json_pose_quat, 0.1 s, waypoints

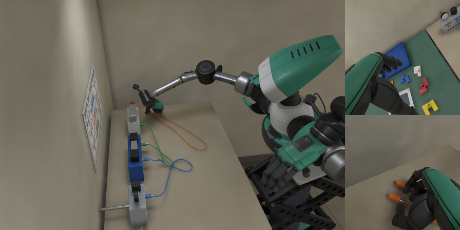R 554 -561 24, 21 -35 -91, -87 -50 -1, 13, tips 17 27 107, 18 66 108, 6 43 74, -10 40 66, -22 39 59. L 356 402 378, 0 0 -100, -100 0 0, 96, tips 15 12 123, 21 -106 124, 4 -106 125, -13 -107 122, -28 -104 102. Base. Camera 752 881 939, -18 -82 -54, -97 23 -3
{"right": {"position": [0.554, -0.561, 0.024], "rotation": [0.102, 0.847, -0.490, 0.182], "gripper": 0.013, "thumb": [0.017, 0.027, 0.107], "index": [0.018, 0.066, 0.108], "middle": [0.006, 0.043, 0.074], "ring": [-0.010, 0.040, 0.066], "little": [-0.022, 0.039, 0.059]}, "left": {"position": [0.356, 0.402, 0.378], "rotation": [0.000, 0.707, -0.707, 0.000], "gripper": 0.096, "thumb": [0.015, 0.012, 0.123], "index": [0.021, -0.106, 0.124], "middle": [0.004, -0.106, 0.125], "ring": [-0.013, -0.107, 0.122], "little": [-0.028, -0.104, 0.102]}, "base": [0.000, 0.000, 0.000]}

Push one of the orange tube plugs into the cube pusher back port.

{"right": {"position": [0.558, -0.569, 0.012], "rotation": [0.101, 0.848, -0.487, 0.182], "index": [0.018, 0.066, 0.107], "middle": [0.006, 0.043, 0.075], "ring": [-0.010, 0.039, 0.066], "little": [-0.021, 0.039, 0.059]}, "left": {"position": [0.357, 0.402, 0.377]}}
